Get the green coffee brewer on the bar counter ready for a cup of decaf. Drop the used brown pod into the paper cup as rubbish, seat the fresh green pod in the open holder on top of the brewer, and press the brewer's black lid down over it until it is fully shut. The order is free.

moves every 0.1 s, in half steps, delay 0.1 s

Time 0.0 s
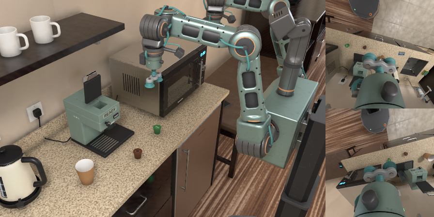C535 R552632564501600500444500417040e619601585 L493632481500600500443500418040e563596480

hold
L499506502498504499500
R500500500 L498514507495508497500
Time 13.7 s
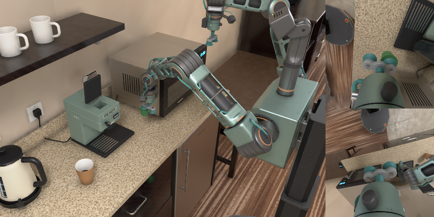C535 R552632564501600500444500417040e619601585 L481714562493600505418491556000e521626500

L452428444498500499500
L451430447499500498500
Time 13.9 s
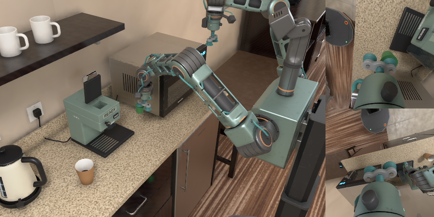C535 R551632564501600500444500417040e619601585 L476706556492599506418490556000e522622495

L446432450499500498500
L433440456
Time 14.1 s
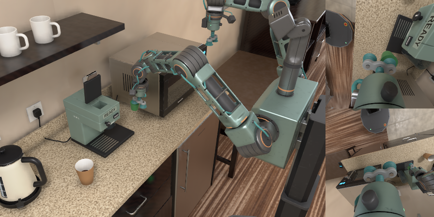C535 R551632564501600500444500417040e619601585 L472700552491599507418489556000e523620493

L421454465497500497500
L413474477
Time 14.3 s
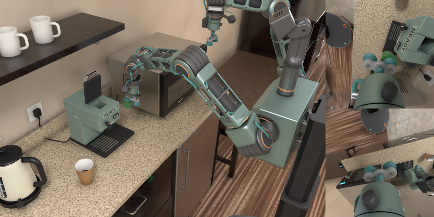C535 R552632564501600500444500417040e619601585 L464694547490599507418488556000e523619490

L413488490
L431498495
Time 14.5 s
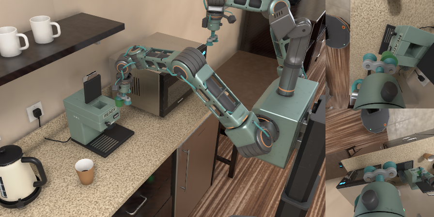C535 R552632564501600500444500417040e619601585 L455691545490599507418488556000e521621492

L454502498498500499500
L479500497
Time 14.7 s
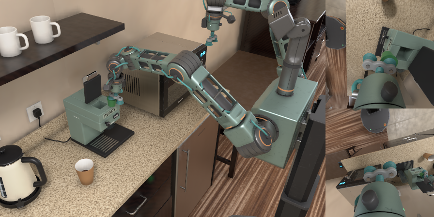C535 R551632564501600500444500417040e619601585 L448691545490599507418488556000e518626496

hold
L502500499494500493500
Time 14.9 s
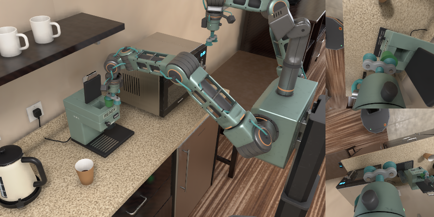C535 R551632564501600500444500417040e619601585 L446691545489599508418487556000e517627496

hold
L500502500494500493500
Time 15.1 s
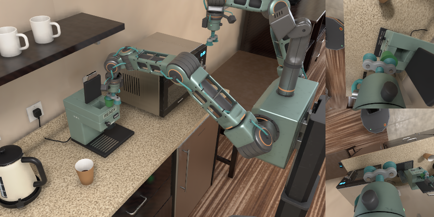C535 R552632564501600500444500417040e619601585 L446691545490599507418488556000e517628498

hold
L501502498496500493500
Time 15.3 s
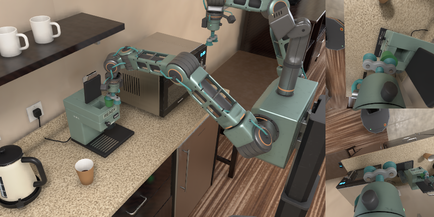C535 R551632564501600500444500417040e619601585 L446691545490599506418489556000e517628498

hold
L502500499
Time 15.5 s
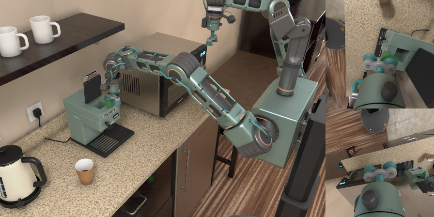C535 R551632564501600500444500417040e619601585 L446691545491599506418489556000e517629498

L501500502
L488502509496500493500
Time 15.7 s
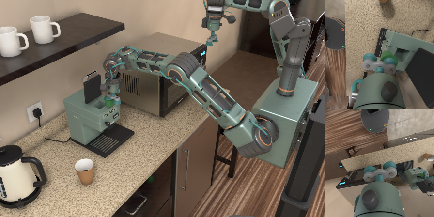C535 R551632564501600500444500417040e619601585 L446691545491599506418489556000e517629498

L472504518
L454508531494500493500
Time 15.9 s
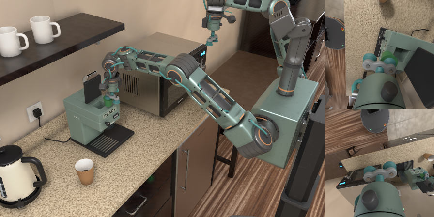C535 R552632564501600500444500417040e619601585 L443691547492600506418490556000e515633502

L446510539494500491500
L454520537494502491500
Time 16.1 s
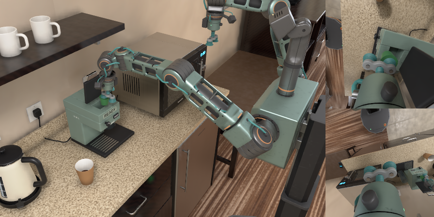C535 R552632564501600500444500417040e619601585 L438692550493600505418491556000e514638505

L471530524494502491500
Re502502499 L489538507494502491500e478574504
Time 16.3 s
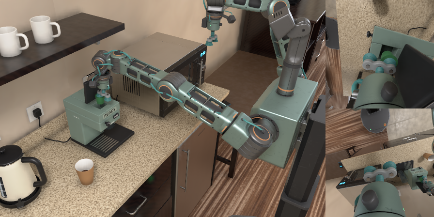C535 R551632564501600500444500417040e619600584 L433695555495600503418494557000e507661512

L502542493494500491500e493528496
Re503516510 L509540494495500489500e499512496
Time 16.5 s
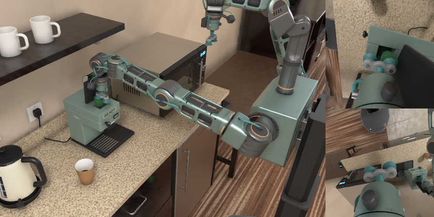C535 R551632564501600500444500417040e618599584 L432698555495600503418495558000e506663512

L508530498499500496530e498506501
Re504516509 L505530497497500497500e502508501
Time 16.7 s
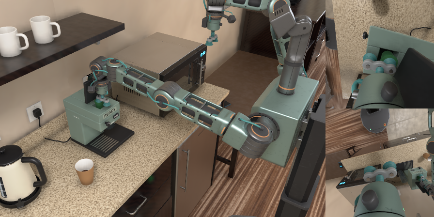C535 R552632563501600500444500417040e618599584 L432702554497600503418496557000e505664511

L506522498497500495500e501504502
L507516494e498504501
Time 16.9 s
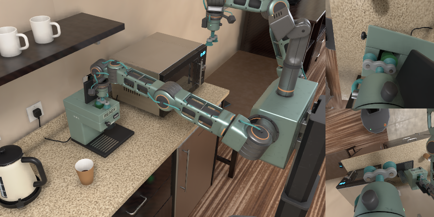C535 R551632564501600500444500417040e619602586 L432704555496600502418496558040e506665511

hold
hold
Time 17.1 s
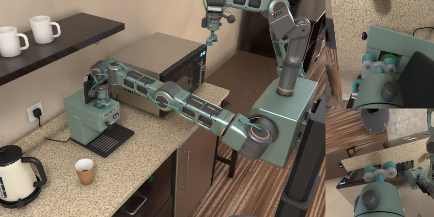C535 R551632564501600500444500417040e619601585 L433706554498600502418497558040e506665511

hold
hold
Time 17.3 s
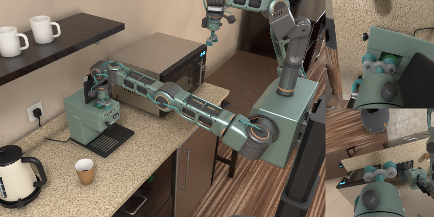C535 R551632564501600500444500417040e619601585 L433706554498600501418498558040e506665511

hold
hold
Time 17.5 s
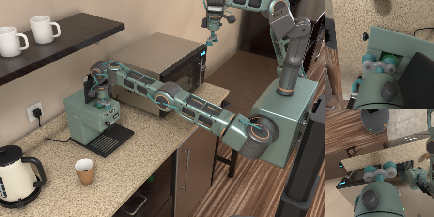C535 R551632564501600500444500417040e619601585 L433706554499600501418498558040e506665511

hold
L502484499501500504500
L504466499504500507500
